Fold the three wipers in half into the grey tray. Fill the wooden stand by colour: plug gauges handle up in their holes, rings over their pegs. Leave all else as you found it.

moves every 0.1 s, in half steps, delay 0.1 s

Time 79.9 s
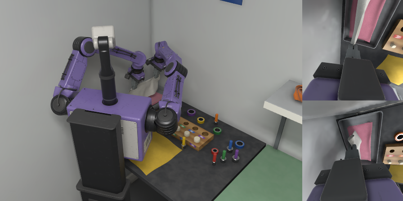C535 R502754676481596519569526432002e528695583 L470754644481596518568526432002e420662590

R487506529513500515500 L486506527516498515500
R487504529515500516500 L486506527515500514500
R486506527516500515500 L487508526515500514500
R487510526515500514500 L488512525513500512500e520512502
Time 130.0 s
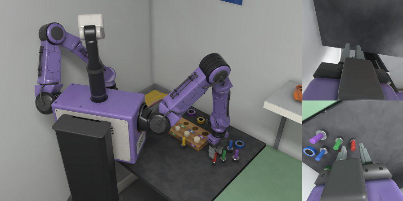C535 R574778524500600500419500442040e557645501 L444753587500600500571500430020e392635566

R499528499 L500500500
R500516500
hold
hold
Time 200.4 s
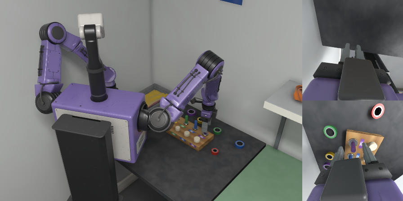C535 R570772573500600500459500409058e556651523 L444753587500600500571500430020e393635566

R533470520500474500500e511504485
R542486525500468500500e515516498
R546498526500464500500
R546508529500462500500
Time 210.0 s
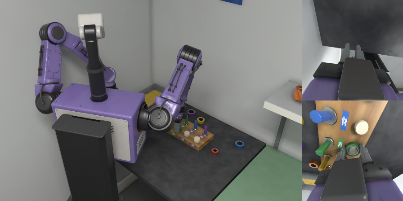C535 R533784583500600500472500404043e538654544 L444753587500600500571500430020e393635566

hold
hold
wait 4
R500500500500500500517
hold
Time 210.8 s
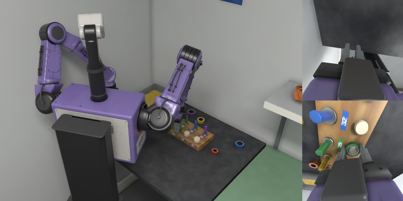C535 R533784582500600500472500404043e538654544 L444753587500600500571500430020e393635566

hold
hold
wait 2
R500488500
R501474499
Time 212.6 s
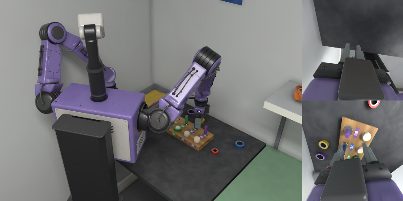C535 R564767572500600500469500405060e554647520 L444753587500600500571500430020e393635566

R601502468500502500500e538522462
R603502468500504500500e537522463
R602502469e534524466
R602504466e534528469
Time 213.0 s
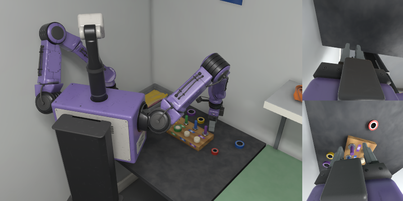C535 R581768566499600501468500405060e561651513 L444753587500600500571500430020e393635566

R601508468e533532473
R599514469500502497500
R595528471
R589538471
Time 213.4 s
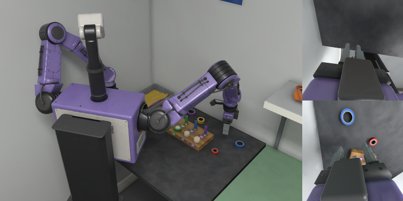C535 R598770561500600500467500406060e566657509 L444753587500600500571500430020e393635566

R580546476
R570546477500500500500
R554538482e520544502
R539528487
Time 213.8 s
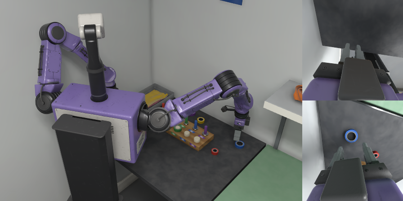C535 R610778557500600500467500406060e572667508 L444753587500600500571500430020e393635566

R522516493
hold
hold
hold
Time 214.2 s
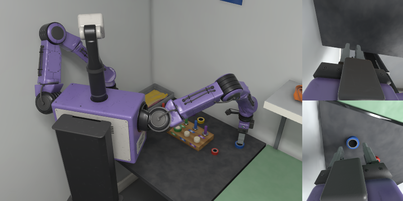C535 R613780557500600500467500406060e573669508 L444753587500600500571500430020e393635566

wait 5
R500506500
R500516500
R499528499
R499536499
R499542501
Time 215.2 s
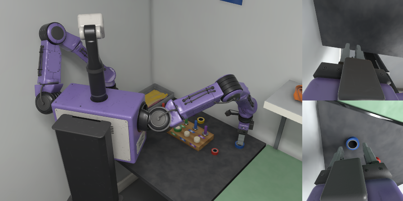C535 R613783557500600500467500406060e573672509 L444753587500600500571500430020e393635566

R500542500
R500536500
R500528500
R500516500
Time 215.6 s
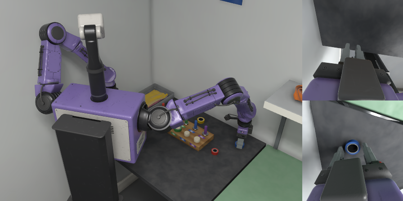C535 R613789557500600500467500406060e574676510 L444753587500600500571500430020e393635566

hold
hold
hold
R500500500499500499492
hold
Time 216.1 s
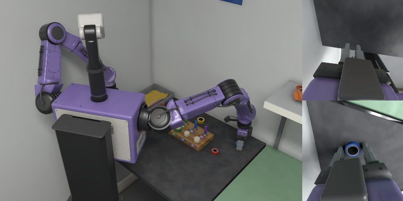C535 R613791557500600500467500406060e575677511 L444753587500600500571500430020e393635566

hold
R500500500500500500492
hold
R499500499500500500492
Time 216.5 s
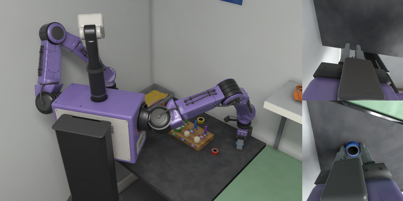C535 R613791557500600500467500406047e575677511 L444753587500600500571500430020e393635566

hold
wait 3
R499490501
R499476501
R496456502501500501500e493468493
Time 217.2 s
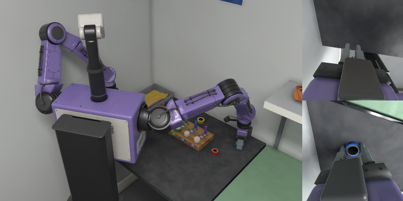C535 R613790557500600500467500406047e574676511 L444753587500600500571500430020e393635566

R490444502e490458488
R473436505e484448491
R455436510
R438438514
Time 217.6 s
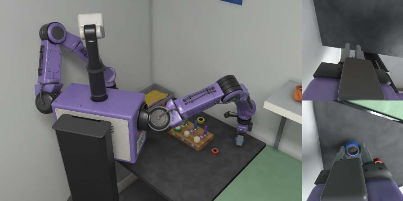C535 R610781557500600501467501406047e572667509 L444753587500600500571500430020e393635566

R428442516
R420446516
R419450517e463442504
R416458518e462448509
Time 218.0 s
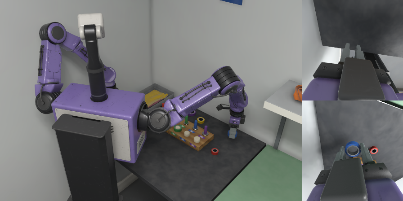C535 R598772560500600501467501406047e566657508 L444753587500600500571500430020e393635566

R412468519e464454513
R409480519e465464517
R406490519e468470522
R405498521e467474527
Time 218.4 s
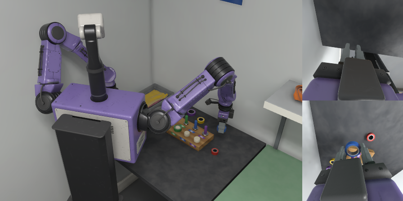C535 R584767563500600500467500406047e560650511 L444753587500600500571500430020e393635566

R405500521e467476530
R405502521e466478534
R405500521e463480534
R403502519e462482535
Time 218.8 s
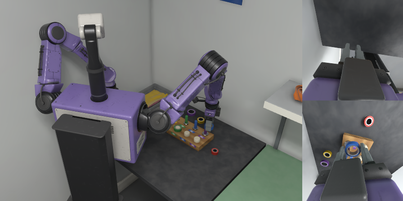C535 R568767566500600500467500406047e554646516 L444753587500600500571500430020e393634566

R404502518e460486537
R410508518e463490540
R419518517e466498542
R438532514e475510548
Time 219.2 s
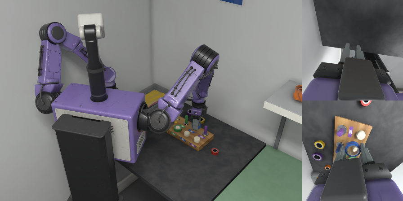C535 R552768570500600500467500406047e547644523 L444753587500600500571500430020e393635566

R456544509
R476546505
R487540502
R493524502
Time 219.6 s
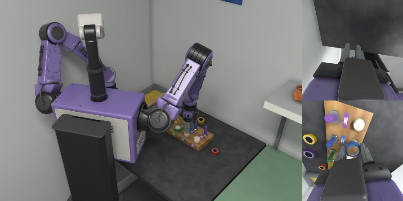C535 R545775571500600500467500406047e545647531 L444753587500600500571500430020e393635566

hold
hold
hold
hold
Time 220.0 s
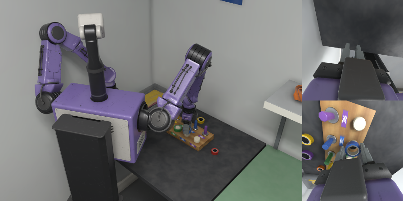C535 R544777571500600500467500406047e545648532 L444753587500600500571500430020e393635566

hold
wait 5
R501504499
R503508497
R503512497
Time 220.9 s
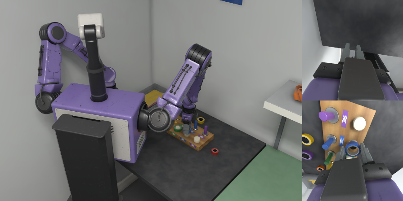C535 R544777571500600500467500406047e545648532 L444753587500600500571500430020e393635566

R501514499
R500514500
R500514500
R500512500
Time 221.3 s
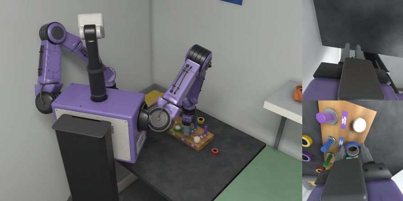C535 R545780571500600500467500406047e546650534 L444753587500600500571500430020e393635566

R500512500
R500514500
R500514500
R500514500
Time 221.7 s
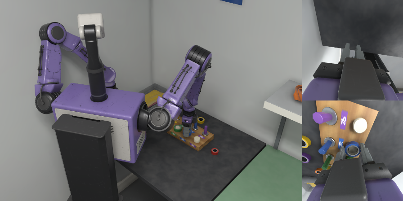C535 R545782571500600500467500406047e546651535 L444753587500600500571500430020e393635566

R501512499
R501512499
R500512500
R500500500
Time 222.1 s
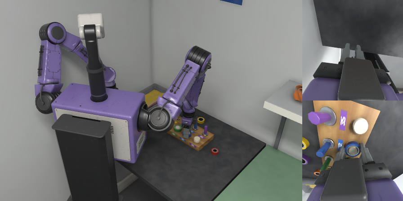C535 R545784571500600500467500406047e546652536 L444753587500600500571500430020e393635566

hold
hold
hold
hold
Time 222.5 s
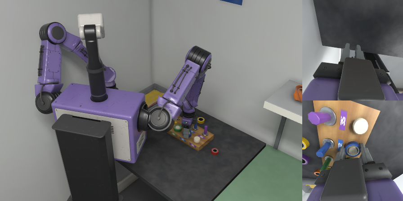C535 R545784571500600500467500406047e546652536 L444753587500600500571500430020e393635566

hold
R500500500500500500510
R500500500500500500509
hold
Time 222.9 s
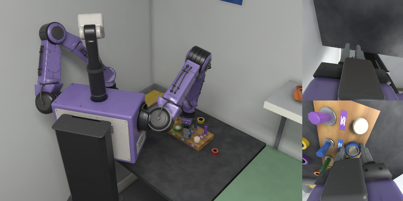C535 R545784571500600500467500406057e546652536 L444753587500600500571500430020e393635566

hold
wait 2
R501488499
R501476496
R507458490500502500500
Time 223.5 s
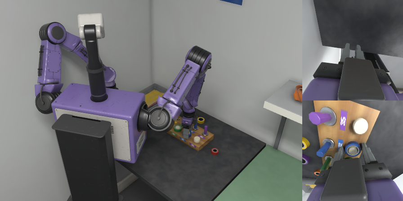C535 R545782571500600500467500406056e546651535 L444753587500600500571500430020e393635566

R513448482
R528448469500506500500
R545456454499508501500e517470434
R561472442499510501500e523480437
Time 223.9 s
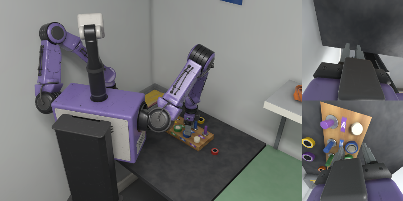C535 R549774567500600501464500407056e548646525 L444753587500600500571500430020e393635566

R571486438497512500500e527490441
R577498435499512499500e532498442
R578504433499512499500e532504445
R578510433500512500500e531508449
